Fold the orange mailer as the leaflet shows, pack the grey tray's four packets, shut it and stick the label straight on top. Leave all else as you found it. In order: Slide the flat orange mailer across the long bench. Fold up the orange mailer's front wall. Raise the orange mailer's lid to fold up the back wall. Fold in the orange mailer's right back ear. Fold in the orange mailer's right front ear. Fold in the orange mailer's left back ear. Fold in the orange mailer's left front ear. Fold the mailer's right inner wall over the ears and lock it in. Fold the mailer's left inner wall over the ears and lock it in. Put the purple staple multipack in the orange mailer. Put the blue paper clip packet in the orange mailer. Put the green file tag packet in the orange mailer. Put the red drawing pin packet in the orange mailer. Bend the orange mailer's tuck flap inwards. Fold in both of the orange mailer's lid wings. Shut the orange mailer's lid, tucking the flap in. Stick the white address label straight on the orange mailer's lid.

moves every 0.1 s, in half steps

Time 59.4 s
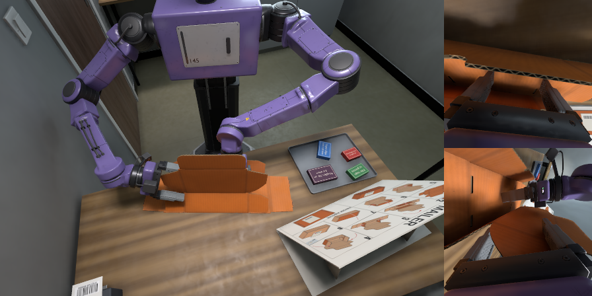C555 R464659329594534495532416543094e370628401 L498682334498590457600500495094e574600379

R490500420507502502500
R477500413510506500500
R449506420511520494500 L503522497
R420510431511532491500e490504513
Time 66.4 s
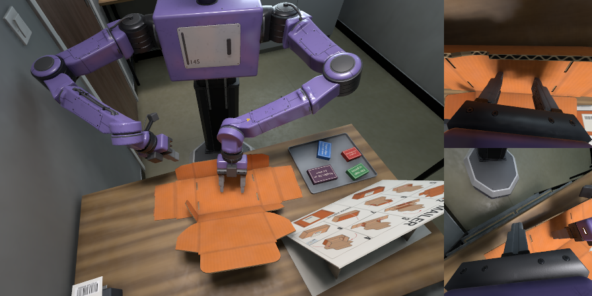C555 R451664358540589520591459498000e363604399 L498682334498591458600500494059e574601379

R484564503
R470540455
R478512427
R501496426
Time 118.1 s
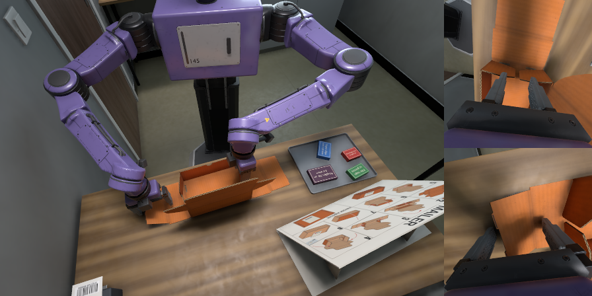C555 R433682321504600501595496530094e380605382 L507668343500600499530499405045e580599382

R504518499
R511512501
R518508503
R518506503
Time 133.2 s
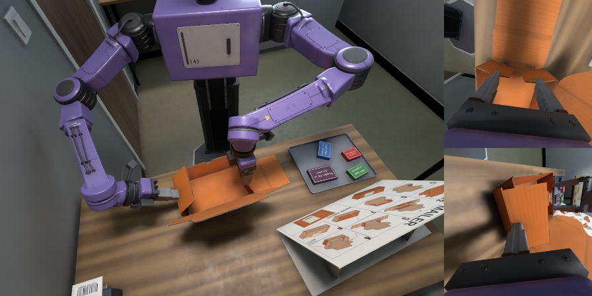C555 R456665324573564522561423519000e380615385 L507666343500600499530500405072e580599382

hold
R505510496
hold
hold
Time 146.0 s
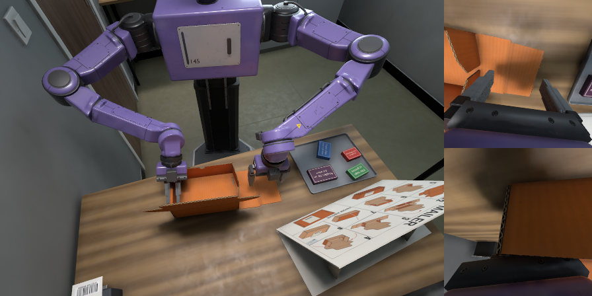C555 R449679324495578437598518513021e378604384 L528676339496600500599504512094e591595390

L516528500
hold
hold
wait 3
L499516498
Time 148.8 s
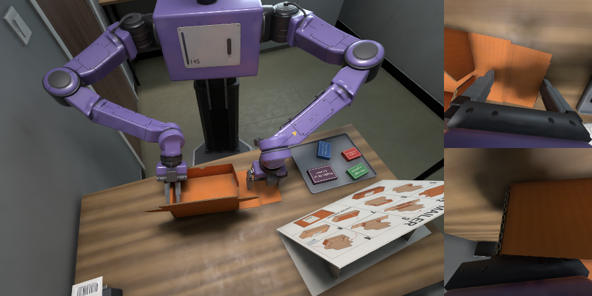C555 R449679324494577437598518513021e378605384 L526682338496600500599504512094e589598388

L511510501
L503510500
L493510498
L487504497498500501500
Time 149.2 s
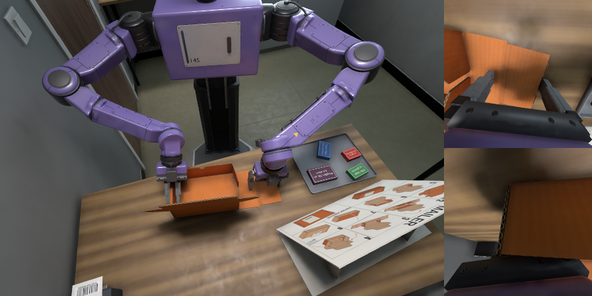C555 R449679324494577437598518513021e378604384 L527684339496600500599504512094e590599389

L487498497499500514500
L490490498497500528500
L495484497496500539500
L496480498495500544500e551524549
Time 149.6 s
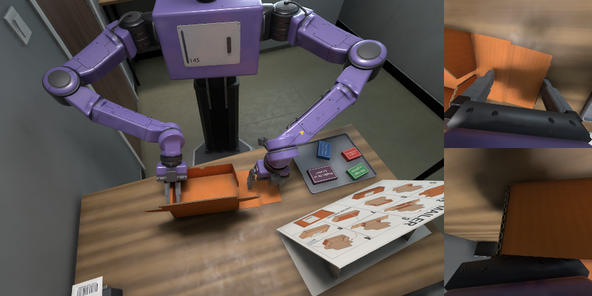C555 R449679324494577437598518513021e378604384 L526682339483599498598517512094e594600392

L499478498496500545500
L499478498496500545500
L499476498496500545500
L499476498496500545500
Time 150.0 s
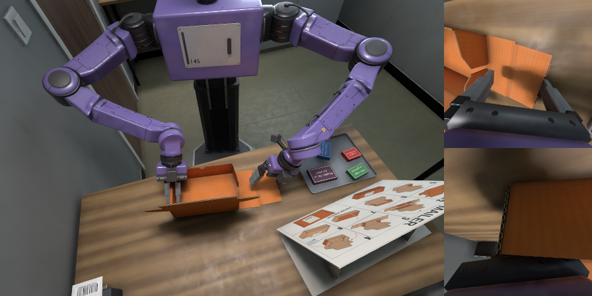C555 R449679324494577437598518513021e378605384 L526678339458590495590543511094e602604402

L500476500496500545500
L500478500494500546500
L503480497496500545500
L506480498496500542500
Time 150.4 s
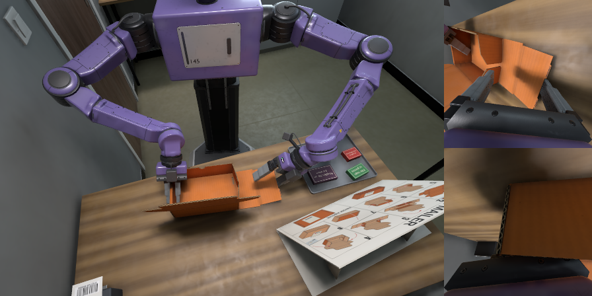C555 R448679324494577437598518513021e378605384 L527674339434575492574567509094e607607410

L504472499497498528500
L496466501499498514500e510504518
L482470500
L467482498
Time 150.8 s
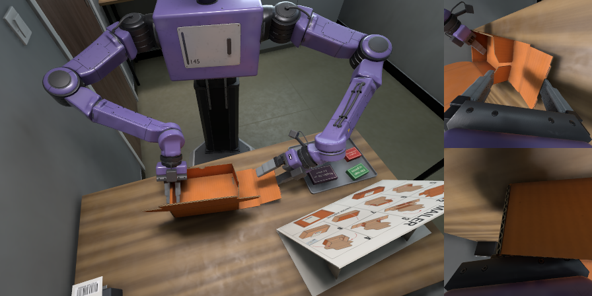C555 R448679324494577437598518513021e378605384 L527669339425566491565575508094e609609413

L456494495
L452502493
L452504493
L451502494
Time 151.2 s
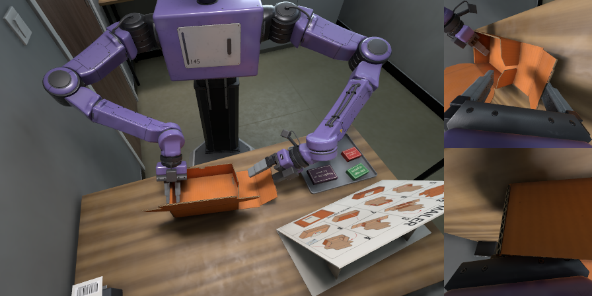C555 R448679324494577437598518513021e378605384 L520667338426566491566575508094e607609409

L448488494
L452468493
L450452492
L442448493e485488476
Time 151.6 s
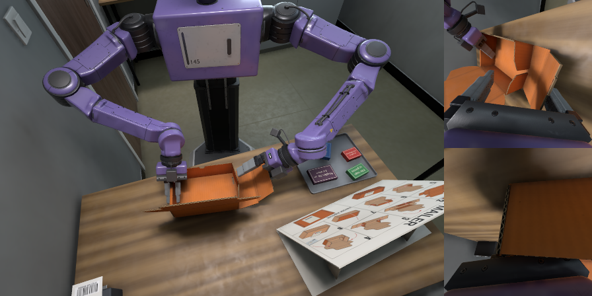C555 R448679325494577437598518513021e378605384 L511663337425566491566575508094e604607404

L438452491e479492471
L438462491
L456476495
hold
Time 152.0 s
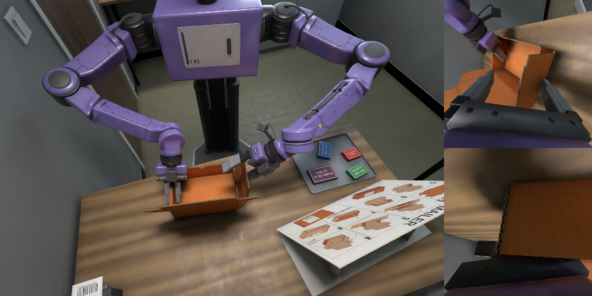C555 R448679325494577437598518513021e378605384 L500656336425566491566575508094e600605399

hold
L500502497
hold
L506502498500500500471
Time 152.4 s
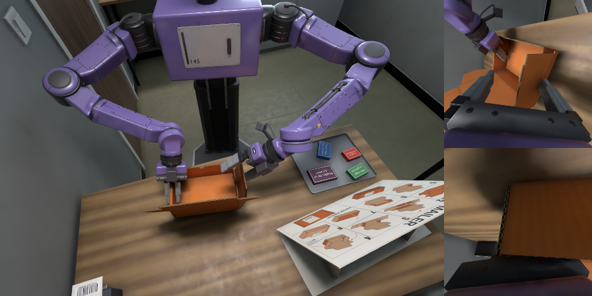C555 R448679325494577437598518513021e378605384 L500655336425566491565575508094e600605399

L545502501500500497500
L591502503501500492500
L626500502502500483500
L634498498502500477500e536478550
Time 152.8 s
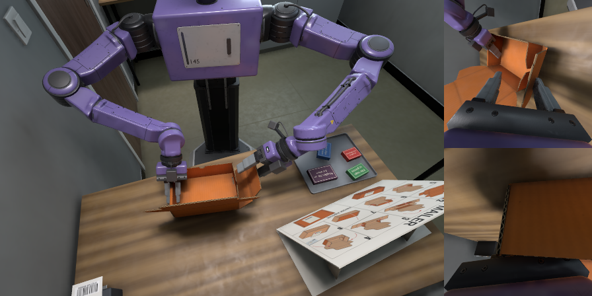C555 R448679325494577437598518513021e378605384 L513655337428569491569572508065e605603405

L635502494504500471500e530484545
L630516491504500468500
L617546491504500471500
L596576491503500479500
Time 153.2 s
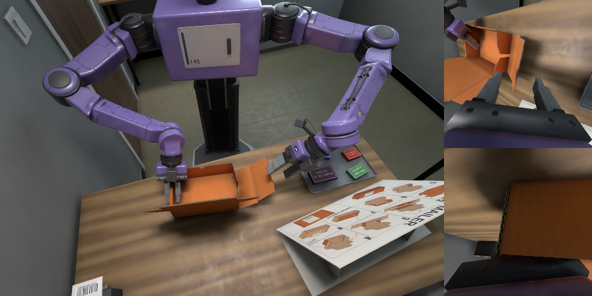C555 R448679325494577437598518513021e378605384 L536658336442581492580559510065e609601412

L555592491502500493500
L510586490499500506500
L457556489498500523500
L422522487495500535500e483538480
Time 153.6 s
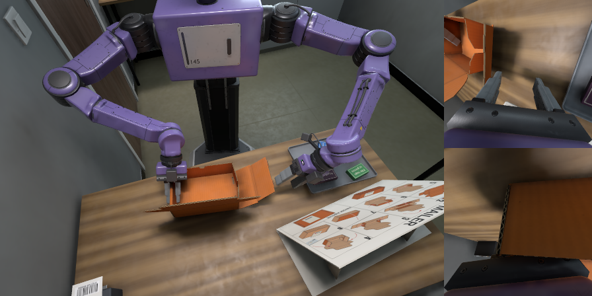C555 R449679325494577437598518513021e378605384 L540673335440580493579560510065e608605411

L398494486495500544500e482542481
L388480487495500544500
L376474486497500537500
R503512497497500503500 L361482486499500524500
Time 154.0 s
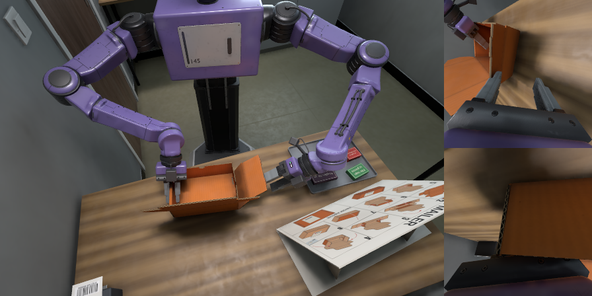C555 R448679325494577437598518513021e378605384 L522669332421561490560579507065e605611407

L362476484501500507500
R504512499495500504508 L373476491502502490500e448484434
R503512497 L400488489504502476500e450470437
L448498491503500472500
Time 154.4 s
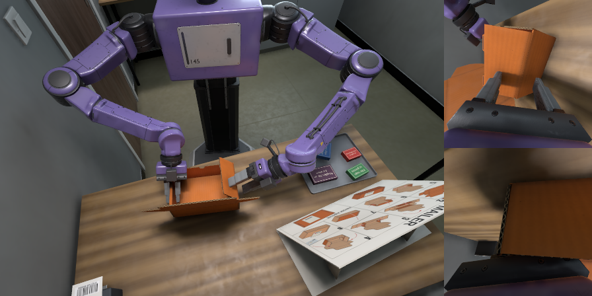C555 R448679325494577437598518512021e378605384 L500665330422562491561579508065e596610396

L479512497503500469500
L487518497503500469500
L489526496505500465500
L492534496504500458500
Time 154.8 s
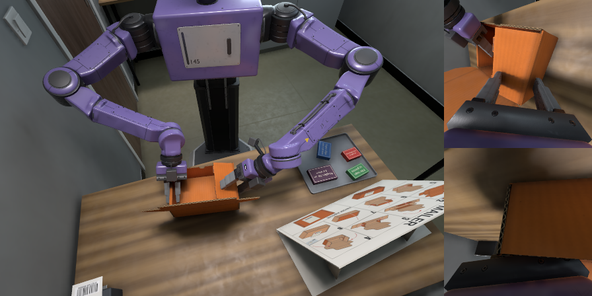C555 R448679325494577436597518512021e378605384 L497667329435575492575566509065e591603389

L497536497499496452500e446452459
L500536497491492448500e444448463
L507534499481486446500e443440469
L511530501471486446500e439432473
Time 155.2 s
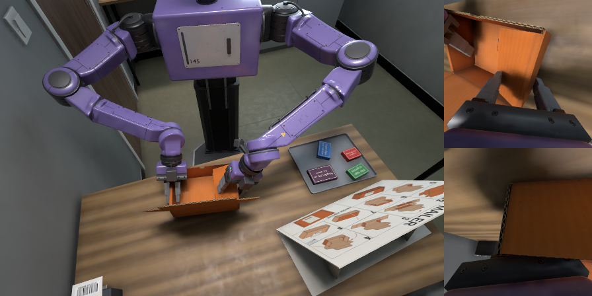C555 R448679325494577436597518512021e378605384 L496673329461591487591540511065e581594383

L520524502464486444500e434432477
L524516501460490445500e428440479
L524508501457492445500e419446481
L523500502455496446500e411454483
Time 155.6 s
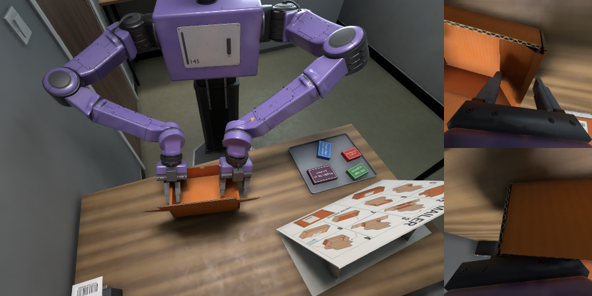C555 R448679325494577436597518512021e378605384 L499676330491594466598513511065e569582379

L518494500455500446500e405464485
L514492501458502452500
L510496500472502466500
L504498499487502485500
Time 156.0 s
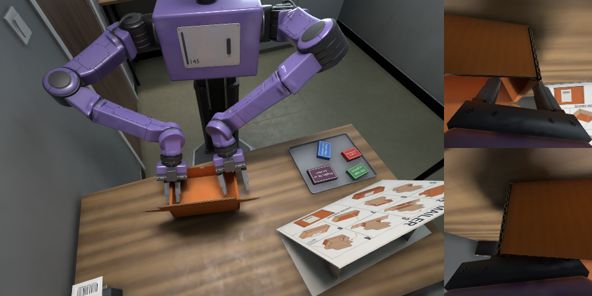C555 R448679325494577436597518512021e378605384 L502675331521577440598483512065e553577376

hold
hold
hold
L502502499500500500460
